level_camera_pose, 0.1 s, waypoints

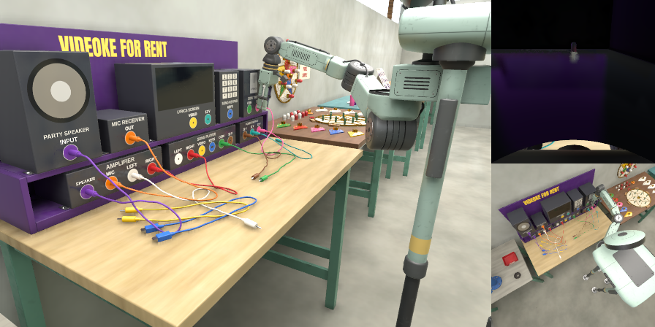R 82 195 1451, -14 99 10, 53 -1 85, 30. Base. Camera 369, 0 31 95, 100 -1 0
R520549613486599510553499585030 B500500500

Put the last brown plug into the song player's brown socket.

R520549613486599509553499585038 B500499500
